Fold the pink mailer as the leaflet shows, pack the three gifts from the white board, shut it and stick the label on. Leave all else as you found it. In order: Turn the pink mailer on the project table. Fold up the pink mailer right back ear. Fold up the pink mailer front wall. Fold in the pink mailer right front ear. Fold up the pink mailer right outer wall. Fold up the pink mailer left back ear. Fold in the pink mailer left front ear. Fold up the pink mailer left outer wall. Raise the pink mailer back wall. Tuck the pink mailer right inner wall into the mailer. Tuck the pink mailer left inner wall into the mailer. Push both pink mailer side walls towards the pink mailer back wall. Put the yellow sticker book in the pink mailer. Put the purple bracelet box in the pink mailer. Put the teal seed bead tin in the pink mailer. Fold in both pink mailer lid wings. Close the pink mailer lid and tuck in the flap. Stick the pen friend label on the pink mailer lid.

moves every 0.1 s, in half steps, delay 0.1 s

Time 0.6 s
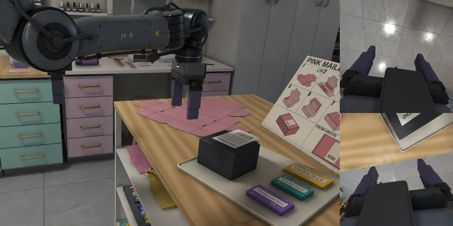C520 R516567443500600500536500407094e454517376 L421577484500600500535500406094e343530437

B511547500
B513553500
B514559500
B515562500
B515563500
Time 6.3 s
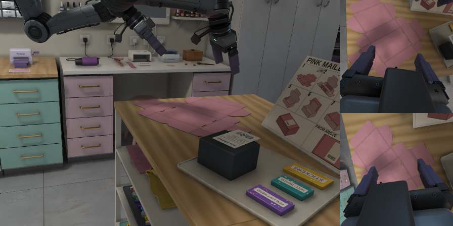C520 R557552520531590531541517410094e474494448 L501544534571571499509490401094e380531561

L541492450490518494500e566448564
L527506468490516503500e560442563
L518514489492512508500e555436560
L511520512495506512500e547434556
R500500500 L504524530496502516500e541434554
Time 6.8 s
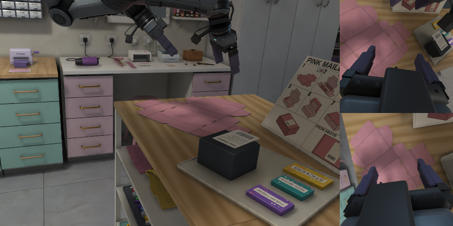C520 R557551520531590531541517410094e474493448 L511545527569571485496482402094e400512582

L497526544497498519500e535434549
L494524557497492521500e529434542
L492520566497488521500e524436537
L489516571499486521500e519442532
L488512573501484518500e514448529
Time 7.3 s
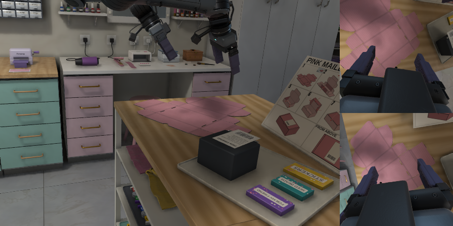C520 R557551520531590531541517410094e474493448 L509550541557581487506480402094e406497592

L487506569500484516500e510452524
L487502561500486515500e507460519
L489500552499486513500e506466515
L490502542501488510500e505474511
L493498529502492506500e502482508
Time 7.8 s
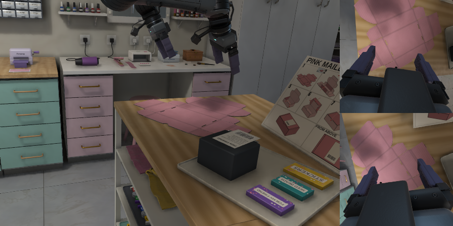C520 R557551520531590531541517410094e474493448 L506551558546589494523482405094e409485598

L496500517501496504500
hold
hold
hold
hold
hold
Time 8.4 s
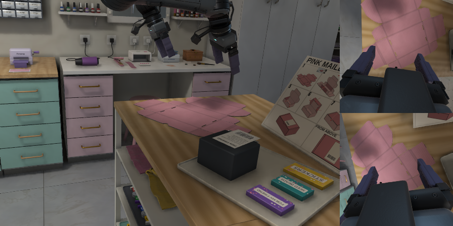C520 R557551520531590531541517410094e474493448 L505552562544590496526483405094e409483599

R500508500e499510498 L500508500e500506500
R500524500e499524498 L500522500e500522500
R500538500e500538500 L498538501e500536500
R500548500e500544500 L498548499e500544500
R500554500e498546501 L500554500e499550498
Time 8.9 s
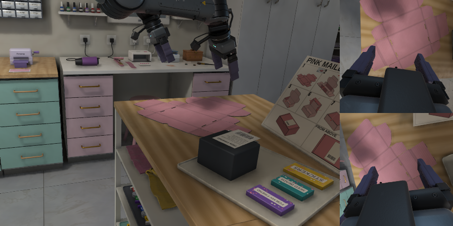C520 R557558520531590531541517410094e474498448 L505558562544590496526483405094e409487599

R500550500e498544499 L500550500e499548498
R500540500e499542498 L500540500e500542500
R500538500e499542498 L500540500e500540500
R500540500e499540498 L500540500e500540500
R500540500e500540500 L500540500e500540500
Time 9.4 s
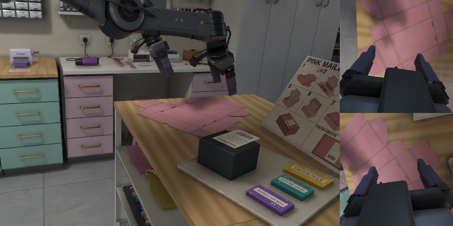C520 R556572520531590531541517410094e474513448 L505572562544590496526483405094e409502599

R502532499e502540499 L500532500e501538502
R500518500e501530498 L500518500e501526502
hold
hold
hold
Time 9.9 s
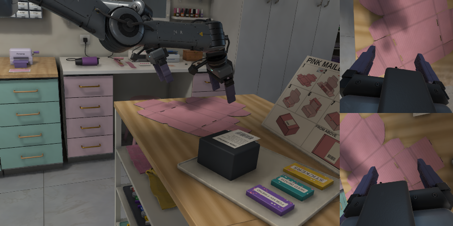C520 R557576520531590531541517410094e474519448 L505576562544590496526483405094e409508599

R500502500
hold
R499512498501500498460 L498512501501500498460
R498534494502500493460 L497534503502500493460
R497550490503500489460 L495550505504498491460
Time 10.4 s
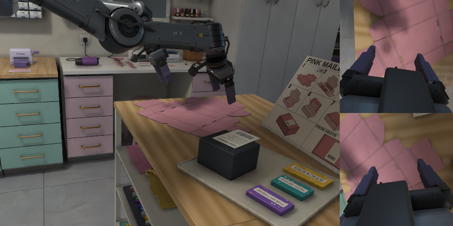C520 R557578520532589532541517410094e474519447 L505578562546589496526483405094e408508599

R498554494503500487500 L497552505505498488500
R502552499503500487460 L501550504505500488460
R505550503505502488460 L504552501505500488460
R505552505505502488460 L506552500505498488460
R503552505503500487460 L510552497505498488460e494520491
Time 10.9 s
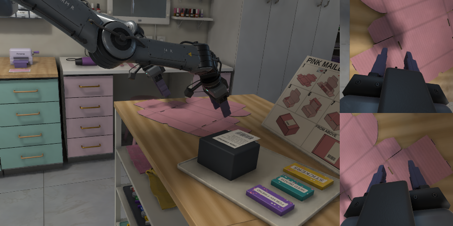C520 R557595519543583535542515411039e469529443 L505595563555583502525485404027e402517599

R504544507501500489461 L508544498504500491500
R503532503 L504532499
R502522501 L502522499
R501516498 L502516499
R488514493501500502500 L493514498
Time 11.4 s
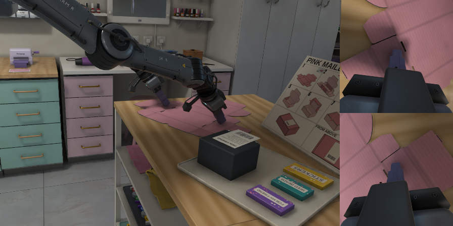C520 R558602520547581536543514411000e468529445 L506602562559581503525486404000e402520597

R468516481500500506500 L480516495499500504500
R445518471496500509500 L467516492498500507500
R430518462496498509500 L456516489496502509500
R419520457497498511500 L449518486495502512500
R409520451495500512500e460544434 L444518483497500511500
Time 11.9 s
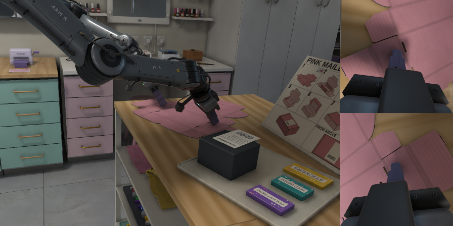C520 R549602515545582536543515411000e463537435 L502602562556583501525485404000e400521598

R412518455497500511500 L447516485496500509500
R426518463496498509500 L455516485
R436518469496498507500 L460516488498502507500e493498506
R436518469496498509500 L460516488498502509500
R434518468 L459516486498500509500
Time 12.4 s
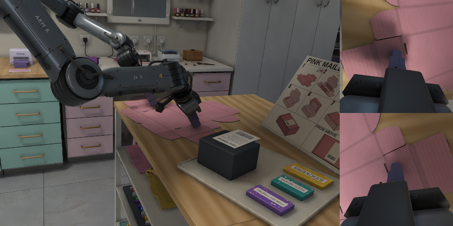C520 R532602506540585534543516411000e453547420 L493603559553585499525484405000e395520601

R434518468496500507500 L459516486498500509500
R434518469496500509500 L459516486
R434518469 L459516484496500507500
R425518466496498509500 L454516483496500509500
R411518459497498511500e454516464 L447518479497502511500
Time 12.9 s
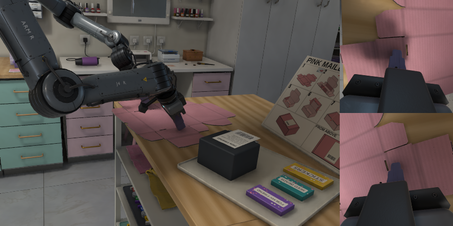C520 R516603498536587534542517411000e442553411 L485603556549587498526483405000e392520603

R407518458497500511500 L445516477497502511500
R416518462495500512500 L451516480496500509500
R424518468495498512500 L459516484496500509500
R428518471494498510500 L461516483497502511500
R442506476496500509500 L465504484496500509540
